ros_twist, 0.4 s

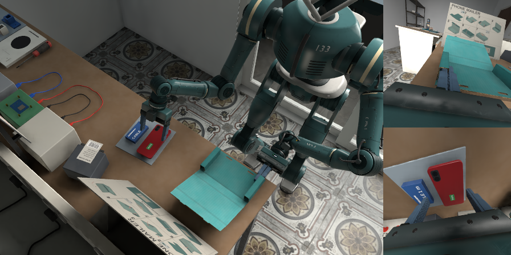R 566 -333 57, 40 5 -92, -14 99 0, 89. L 467 93 22, 100 -1 -6, -1 -100 1, 2. Base. Camera 1058 285 1193, -44 -37 -82, -63 78 -2

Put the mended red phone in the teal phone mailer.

right_twist: {linear: {x: 0.010, y: 0.022, z: -0.053}, angular: {x: 0.00, y: 0.00, z: 0.00}}
right_gripper: {position: 0.089}
left_twist: {linear: {x: 0.000, y: 0.000, z: 0.000}, angular: {x: 0.00, y: 0.00, z: 0.00}}
left_gripper: {position: 0.000}
cmd_vel: {linear: {x: 0.000, y: 0.000}, angular: {z: 0.000}}
